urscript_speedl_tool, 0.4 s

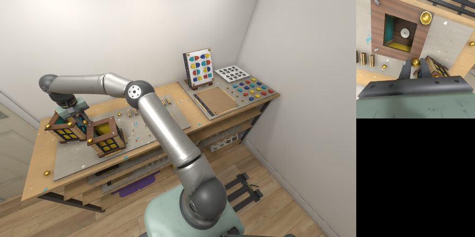R -481 527 429, 0 100 0, -69 0 -72, 23. Base. Camera 727, 0 76 65, 100 0 0

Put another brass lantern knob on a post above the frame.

speedl(in_tool([-0.012, -0.016, 0.023, 0.01, -0.01, -0.07]), a=5)
rq_move(216)
set_base([0.000, 0.000, 0.000])
